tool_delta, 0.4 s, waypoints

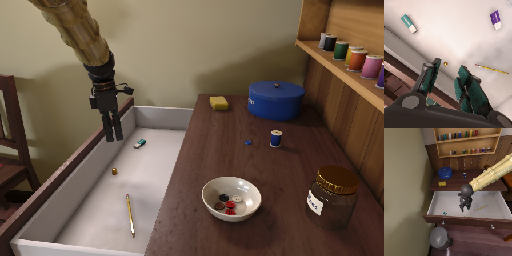R -254 400 770, 5 100 1, 29 -1 -96, 42. Camera 1260, 0 45 89, 100 0 0

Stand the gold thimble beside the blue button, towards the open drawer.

R493498579500498500500
